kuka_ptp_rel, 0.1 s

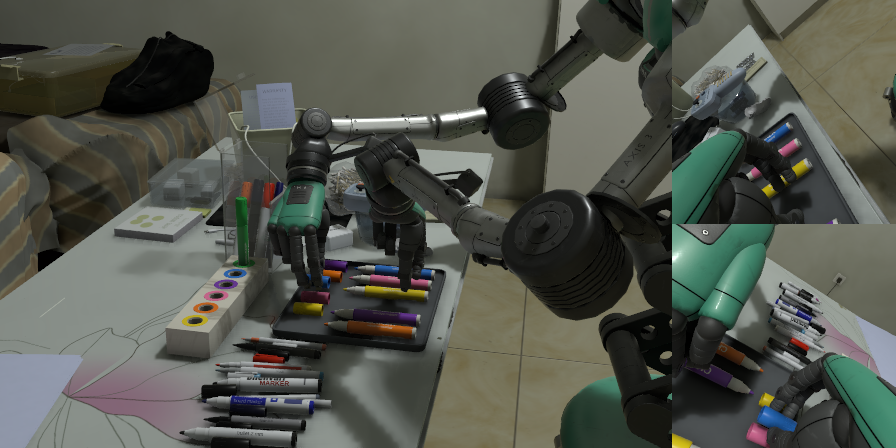R joints 63 16 -36 68 70 -76 -58, 607 -39 500, -12 8 -99, 14 99 6, 12, tips 14 34 125, 23 60 126, 6 61 125, -10 40 59, -21 40 54. L joints 64 30 -62 102 69 -65 -41, 472 -28 514, 0 1 -100, 9 100 1, 25, tips 15 -27 125, 24 -67 125, 6 -67 125, -9 -40 65, -21 -39 59. Torso joints 36. Base. Camera 415 1120 1016, 13 -93 -35, -99 -14 0

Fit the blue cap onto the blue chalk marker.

R: PTP_REL {A1 -1.91, A2 3.34, A3 1.29, A4 2.21, A5 2.49, A6 0.83, A7 -0.65}
R: GRIP(0.0)
L: PTP_REL {A1 0.51, A2 -3.50, A3 -1.20, A4 -2.35, A5 -1.84, A6 0.33, A7 1.41}
L: GRIP(24.4)
